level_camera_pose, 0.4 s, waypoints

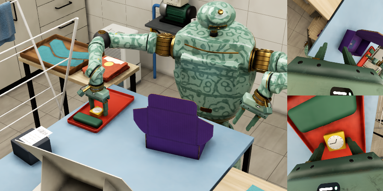R -238 1166 1703, 1 100 1, -79 0 61, 74. L 358 1034 1394, -46 89 -2, -88 -45 15, 49. Base. Camera 1186, -1 54 84, 100 2 0
R441791676501600501421500561074 L590758598454589498412455515049 B500500500

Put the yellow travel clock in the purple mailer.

R440791676501600501421500561071 L589759598454589497412455515049
